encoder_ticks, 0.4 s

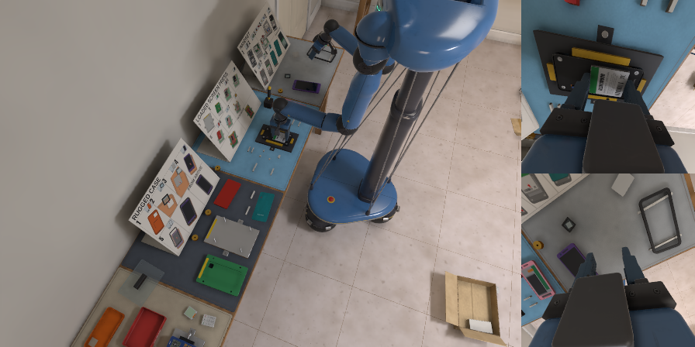R joints 20 -15 122 0 -86 -1, 399 -331 144, 34 -13 -93, -33 -95 1, 50. L joints -5 -3 94 0 -91 -85, 412 185 34, 0 0 -100, -100 1 0, 63. Torso joints 791. Base. Camera 33 1256 1518, 22 -47 -85, -93 -37 -4
2273,1881,3432,2046,1073,2038,50,1986,2012,3115,2046,1014,1080,63,791,0,0,2048

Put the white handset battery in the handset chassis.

2273,1881,3432,2046,1073,2038,50,1985,2011,3117,2049,1015,1082,56,791,0,0,2048
